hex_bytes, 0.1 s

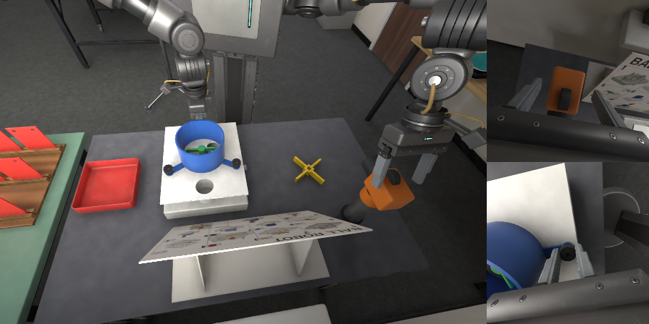R -118 541 544, 1 100 0, -19 0 98, 26. L 351 392 247, 6 91 -40, -99 0 -14, 88. Base. Camera 667, 4 81 58, 100 -5 0

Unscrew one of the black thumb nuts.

8008008007FD80257CFFF81E7FE7B880080080033D800800800
